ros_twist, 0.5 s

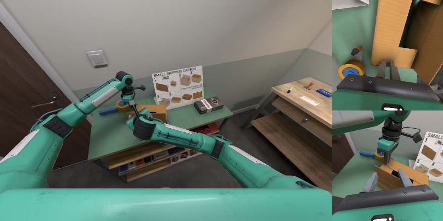R 522 162 233, 78 39 -49, 55 -80 24, 60. L 638 223 151, -10 -1 -100, -100 -2 10, 13. Base. Head 0 48. Camera 132 1 690, 67 0 -74, 0 -100 0

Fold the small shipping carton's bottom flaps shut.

right_twist: {linear: {x: 0.063, y: 0.049, z: -0.051}, angular: {x: -0.04, y: -0.04, z: 0.01}}
right_gripper: {position: 0.060}
left_twist: {linear: {x: 0.000, y: 0.001, z: 0.000}, angular: {x: 0.00, y: 0.00, z: 0.00}}
left_gripper: {position: 0.013}
cmd_vel: {linear: {x: 0.000, y: 0.000}, angular: {z: 0.000}}
head: {pan: 0.00, tilt: 0.00}
